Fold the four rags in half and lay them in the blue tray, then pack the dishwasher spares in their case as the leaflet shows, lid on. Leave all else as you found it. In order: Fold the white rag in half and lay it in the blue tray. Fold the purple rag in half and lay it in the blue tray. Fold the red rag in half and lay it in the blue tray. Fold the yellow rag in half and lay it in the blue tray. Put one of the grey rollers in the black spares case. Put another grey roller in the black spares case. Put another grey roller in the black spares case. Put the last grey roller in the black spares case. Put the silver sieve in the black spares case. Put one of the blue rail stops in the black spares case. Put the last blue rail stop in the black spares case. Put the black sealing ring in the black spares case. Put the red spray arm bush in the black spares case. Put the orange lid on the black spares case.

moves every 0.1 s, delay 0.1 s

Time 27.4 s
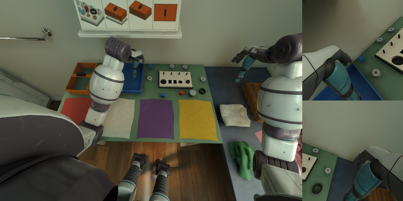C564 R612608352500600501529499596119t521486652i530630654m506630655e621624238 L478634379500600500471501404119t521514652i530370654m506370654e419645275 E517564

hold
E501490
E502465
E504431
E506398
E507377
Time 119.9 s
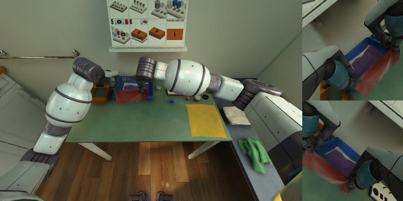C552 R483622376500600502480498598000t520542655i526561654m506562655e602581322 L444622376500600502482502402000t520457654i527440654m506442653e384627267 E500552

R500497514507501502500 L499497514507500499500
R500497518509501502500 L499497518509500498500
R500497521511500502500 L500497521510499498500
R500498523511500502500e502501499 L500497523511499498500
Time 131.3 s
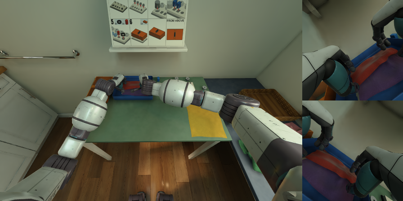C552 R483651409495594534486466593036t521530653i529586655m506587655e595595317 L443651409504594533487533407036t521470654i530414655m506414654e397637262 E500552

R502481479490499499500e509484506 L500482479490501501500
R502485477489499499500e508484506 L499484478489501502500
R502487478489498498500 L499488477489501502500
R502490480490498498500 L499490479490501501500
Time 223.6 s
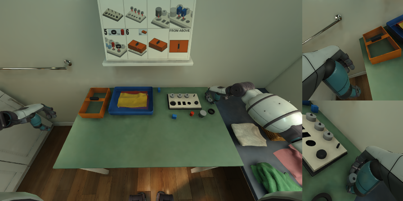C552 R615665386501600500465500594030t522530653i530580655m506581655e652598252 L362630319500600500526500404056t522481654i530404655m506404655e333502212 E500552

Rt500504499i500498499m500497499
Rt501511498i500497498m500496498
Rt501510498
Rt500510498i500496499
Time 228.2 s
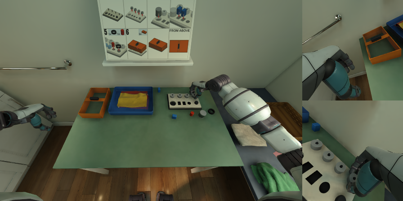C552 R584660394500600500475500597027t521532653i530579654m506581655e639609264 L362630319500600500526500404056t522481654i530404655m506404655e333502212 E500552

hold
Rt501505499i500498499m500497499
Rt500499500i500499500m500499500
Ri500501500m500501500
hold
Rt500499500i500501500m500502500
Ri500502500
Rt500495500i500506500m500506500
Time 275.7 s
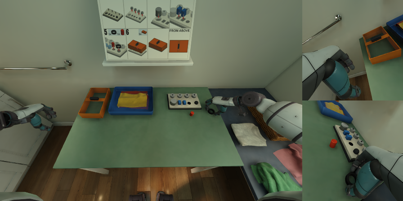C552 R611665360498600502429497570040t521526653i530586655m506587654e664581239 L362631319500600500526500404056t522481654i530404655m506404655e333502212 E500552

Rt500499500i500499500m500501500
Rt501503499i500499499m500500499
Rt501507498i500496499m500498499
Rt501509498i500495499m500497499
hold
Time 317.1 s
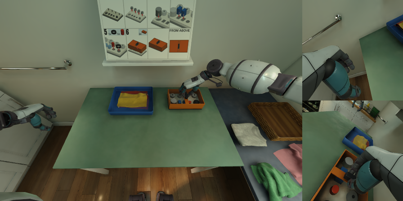C552 R564647383496600503400496497012t521541653i529573654m506573654e645561294 L362630319500600500526500404056t522481654i530404655m506404655e333502212 E500552

R499493500
R499492500
R500494499
hold
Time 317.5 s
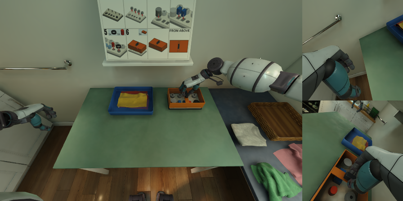C552 R563645383496600503400496498012t521541653i529573654m506574654e646559294 L362631319500600500526500404056t522481654i530404655m506404655e333502212 E500552

R500497500
R500500500
R500501500
R500504500
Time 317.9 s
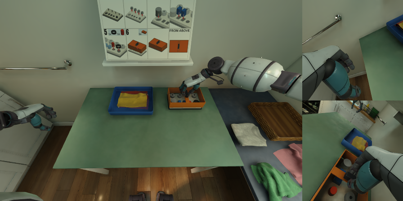C552 R564644383496600503400496497012t521541653i529573654m506573654e646559294 L362631319500600500526500404056t522481654i530404655m506404655e333502212 E500552

R500504500
R500504500
R500503500
R500503500
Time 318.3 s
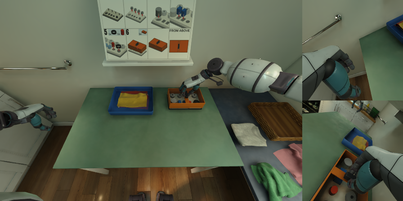C552 R564646383496600503400496497012t521541653i529573654m506573654e645560294 L362631319500600500526500404056t522481654i530404655m506404655e333502212 E500552

R500503500
R500502500
R500502500
hold
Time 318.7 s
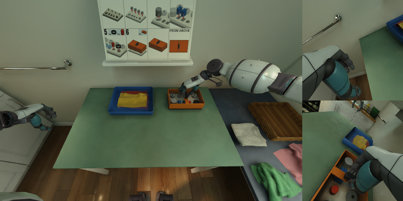C552 R564647383496600503400496497012t521541653i529573654m506574654e645561294 L362631319500600500526500404056t522481654i530404655m506404655e333502212 E500552

hold
hold
R499499499
hold
R500500499
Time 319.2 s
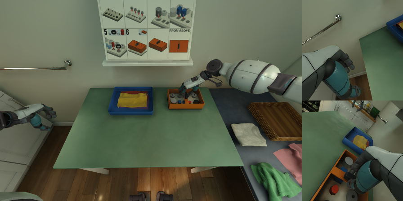C552 R563648383496600503400496497012t521541653i529573654m506574654e645561294 L362631319500600500526500404056t522481654i530404655m506404655e333502212 E500552

R500501499
R500503500
R500503500
R500504500
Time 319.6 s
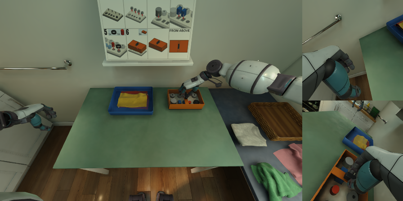C552 R563648383496600503400496497012t522541653i529573654m506573654e645561294 L362631319500600500526500404056t522481654i530404655m506404655e333502212 E500552

R500506500
R500508500
R500510500
R500511500
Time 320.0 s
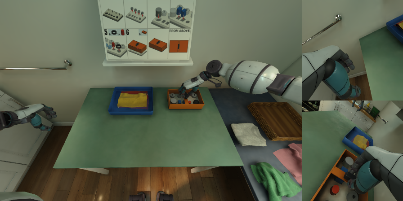C552 R563649384496600504400496498012t521541653i529573654m506573654e645562295 L362631319500600500526500404056t522481654i530404655m506404655e333502213 E500552

R500512500t503525491m500492496
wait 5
R500512500
hold
hold
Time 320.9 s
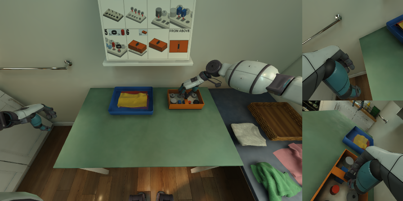C552 R563649384497600504400497498012t522541653i529573654m506574654e645562295 L362631319500600500526500404056t522481654i530404655m506404655e333502213 E500552

R500510500
R500507500
R500505500e500499501
R500502500
R500501500
R500499500
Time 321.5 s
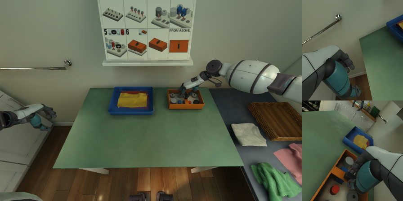C552 R563648383496600503400497497012t522541653i529573654m506574654e645561295 L362630319500600500526500404056t522481654i530404655m506404655e333502212 E500552

R500498500
R500497500
hold
hold
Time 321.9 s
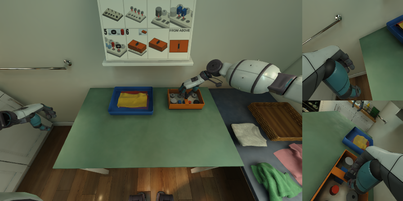C552 R563648383496600503400496497012t522541653i529573654m506574654e645560294 L362630319500600500526500404056t522481654i530404655m506404655e333502212 E500552

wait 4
R500500499
hold
hold
R500500500
hold
hold
R500500500500499500500
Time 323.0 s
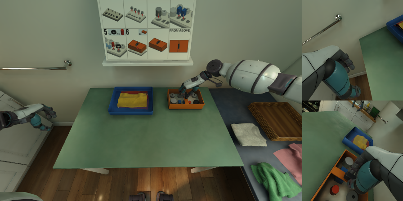C552 R563648383496600503400496497012t522541653i529573654m506574654e645560294 L362630319500600500526500404056t522481654i530404655m506404655e333502212 E500552

R500501499
R500502499
R500502500
R500502500
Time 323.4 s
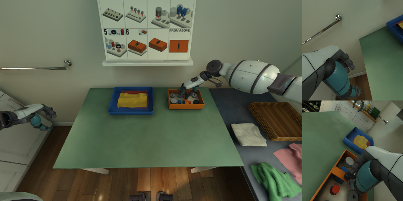C552 R563648383496600503400496497012t522541653i529573654m506574654e645561294 L362630319500600500526500404056t522481654i530404655m506404655e333502212 E500552

R500504500
hold
R500505500
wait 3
Rt501513496i500492497m500496498
R500503500t500501500i500499500m500499500
R500502500t500499500i500501500m500501500
hold
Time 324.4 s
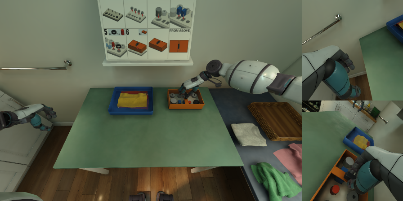C552 R563648383496600503400496497014t522540653i530574655m506574654e645561295 L362631319500600500526500404056t522481654i530404655m506404655e333502212 E500552

R500502500t500499500i500501500m500501500
R500501500i500501500m500501500
Rt500495500i500505500m500505500
Rt500491500i500509500m500509500
R500500500t500486500i500511500m500511500
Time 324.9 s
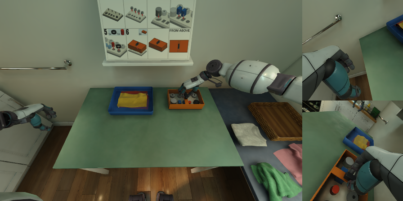C552 R563648383496600503400496497024t522536653i530580655m506580654e645561295 L362630319500600500526500404056t522481654i530404655m506404655e333502212 E500552

R500499500t500482500i500511500m500511500
R501495500t500481499i500511500m500511500
R501491499t500489500i500511500m500511500
R501485498t500493500i500511500m500511500
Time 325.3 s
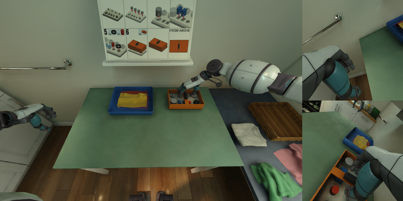C552 R563646383496600503400496497059t522515652i530595655m506595654e646560294 L362630319500600500526500404056t522481654i530404655m506404655e333502212 E500552

R501481496500501500500i500508500m500509500
R503477492499503500500t500499501m500505500e510486491
R506477487499504500500e514485485
R510480481499506501500e517487479
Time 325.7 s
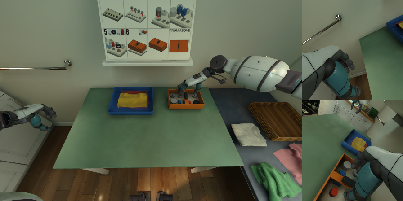C552 R565638380496600503400496500070t522512653i530603655m506603654e650555290 L362630319500600500526500404056t522481654i530404655m506404655e333502212 E500552

R512486476498507501500e519490473
R513491473498508501500e520491470
R512493472499509501500e520492468
R512495472499509501500e520492466
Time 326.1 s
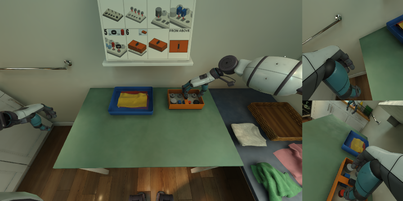C552 R570633369496600502401496512070t522513654i530603655m506603654e658551278 L362631319500600500526500404056t522481654i530404655m506404655e333502212 E500552

R512494472500509502500e518492465
R512495471500509502500e517492464
R513496471500510501500
R513497471499510501500
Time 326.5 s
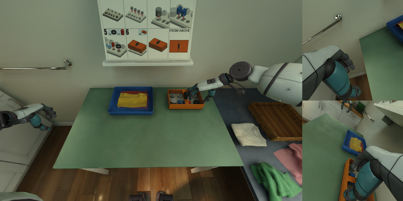C552 R575631358494600503403494525070t522513654i530603655m506603654e665548264 L362630319500600500526500404056t522481654i530404655m506404655e333502212 E500552

R513496471499510501500
R512496471500509501500
R512497472500509501500
R511497474500508501500
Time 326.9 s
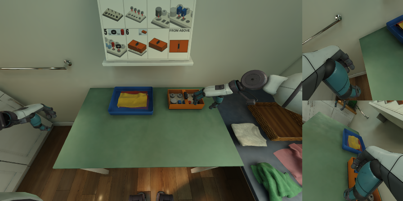C552 R580629346493600504408493538070t522513654i530603655m506603654e670545248 L362630319500600500526500404056t522481654i530404655m506404655e333502212 E500552

R510497477500508501500
R508498481500506501500
R506499485500505501500
R504499489499504500500
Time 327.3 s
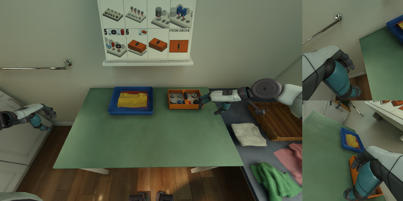C552 R584628338492600505412491547070t522513654i530603655m506603654e672542237 L362630319500600500526500404056t522481654i530404655m506404655e333502212 E500552

R503499492499503500500
R503500496
R501500498
hold
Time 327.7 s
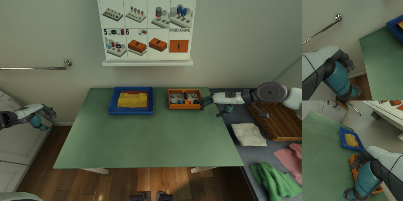C552 R585628335493600504413491549070t522513654i530603655m506603654e673541234 L362630319500600500526500404056t522481654i530404655m506404655e333502212 E500552

hold
hold
hold
hold
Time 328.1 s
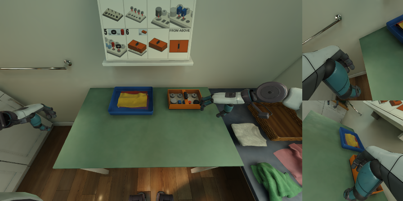C552 R585628335493600504413491549070t522513654i530603655m506603654e673541234 L362630319500600500526500404056t522481654i530404655m506404655e333502212 E500552

hold
hold
hold
hold
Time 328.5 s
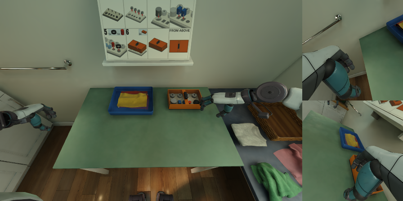C552 R585628335493600504413491549070t522513654i530603655m506603654e673541234 L362630319500600500526500404056t522481654i530404655m506404655e333502212 E500552

done
